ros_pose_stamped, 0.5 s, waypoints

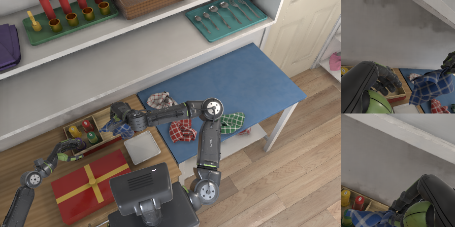R 509 -16 1141, 29 31 -91, 95 2 31, 0, tips 15 38 126, 22 52 126, 4 52 126, -12 47 122, -28 49 109. L 453 174 1100, -11 -91 -41, -99 12 0, 50, tips 15 -14 124, 21 -79 125, 3 -79 125, -12 -80 122, -28 -82 109. Base. Camera -220 8 2206, 50 -21 -84, -43 -90 -4
right_pose: {position: {x: 0.5087, y: -0.0165, z: 1.1413}, orientation: {x: -0.666, y: -0.714, z: -0.217, w: 0.001}}
right_gripper: {position: 0.0000}
right_thumb: {thumb_x: 0.0150, thumb_y: 0.0378, thumb_z: 0.1260}
right_index: {index_x: 0.0223, index_y: 0.0522, index_z: 0.1263}
right_middle: {middle_x: 0.0037, middle_y: 0.0525, middle_z: 0.1259}
right_ring: {ring_x: -0.0123, ring_y: 0.0475, ring_z: 0.1221}
right_little: {little_x: -0.0278, little_y: 0.0492, little_z: 0.1093}
left_pose: {position: {x: 0.4533, y: 0.1741, z: 1.1003}, orientation: {x: 0.557, y: -0.627, z: 0.362, w: 0.407}}
left_gripper: {position: 0.0497}
left_thumb: {thumb_x: 0.0145, thumb_y: -0.0144, thumb_z: 0.1242}
left_index: {index_x: 0.0207, index_y: -0.0791, index_z: 0.1249}
left_middle: {middle_x: 0.0035, middle_y: -0.0790, middle_z: 0.1253}
left_ring: {ring_x: -0.0124, ring_y: -0.0796, ring_z: 0.1219}
left_little: {little_x: -0.0278, little_y: -0.0816, little_z: 0.1093}
base: {forward: 0.0000, left: 0.0000, turn_left: 0.000}

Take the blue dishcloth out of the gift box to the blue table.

right_pose: {position: {x: 0.4830, y: -0.0327, z: 1.2066}, orientation: {x: -0.661, y: -0.714, z: -0.227, w: 0.037}}
right_gripper: {position: 0.0004}
right_thumb: {thumb_x: 0.0167, thumb_y: 0.0563, thumb_z: 0.1200}
right_index: {index_x: 0.0207, index_y: 0.0423, index_z: 0.1231}
right_middle: {middle_x: 0.0043, middle_y: 0.0480, middle_z: 0.1237}
right_ring: {ring_x: -0.0123, ring_y: 0.0481, ring_z: 0.1220}
right_little: {little_x: -0.0277, little_y: 0.0497, little_z: 0.1093}
left_pose: {position: {x: 0.4565, y: 0.1427, z: 1.1001}, orientation: {x: 0.550, y: -0.607, z: 0.385, w: 0.426}}
left_gripper: {position: 0.0498}
left_thumb: {thumb_x: 0.0147, thumb_y: -0.0142, thumb_z: 0.1242}
left_index: {index_x: 0.0206, index_y: -0.0793, index_z: 0.1249}
left_middle: {middle_x: 0.0035, middle_y: -0.0792, middle_z: 0.1245}
left_ring: {ring_x: -0.0124, ring_y: -0.0798, ring_z: 0.1219}
left_little: {little_x: -0.0278, little_y: -0.0817, little_z: 0.1093}
